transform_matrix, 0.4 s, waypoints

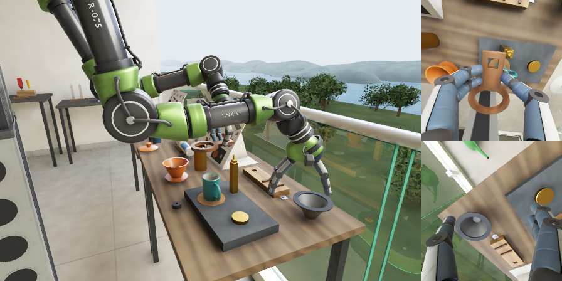R 518 -411 139, 0 1 -100, -74 68 1, 126, tips 0 -75 146, 12 74 146, -12 74 146. L 474 -131 214, 0 1 -100, -18 -98 -1, 30, tips 0 24 145, 12 -24 146, -12 -24 146. Base. Camera -18 -744 471, 56 77 -31, 80 -59 -1
right matrix: -0.677 -0.736 -0.002 0.518 -0.736 0.677 0.008 -0.411 -0.005 0.007 -1.000 0.139; gripper: 0.126; thumb: 0.000 -0.075 0.146; index: 0.012 0.074 0.146; middle: -0.012 0.074 0.146
left matrix: 0.983 -0.184 -0.001 0.474 -0.184 -0.983 0.007 -0.131 -0.002 -0.006 -1.000 0.214; gripper: 0.030; thumb: 0.000 0.024 0.145; index: 0.012 -0.024 0.146; middle: -0.012 -0.024 0.146
base: 0.000 0.000 0.000

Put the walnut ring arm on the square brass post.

right matrix: -0.677 -0.736 -0.002 0.518 -0.736 0.677 0.007 -0.411 -0.004 0.006 -1.000 0.139; middle: -0.012 0.073 0.146
left matrix: 0.982 -0.191 0.000 0.472 -0.191 -0.982 0.001 -0.169 0.000 -0.001 -1.000 0.197; gripper: 0.015; thumb: 0.000 0.003 0.137; index: 0.012 -0.007 0.140; middle: -0.012 -0.006 0.141
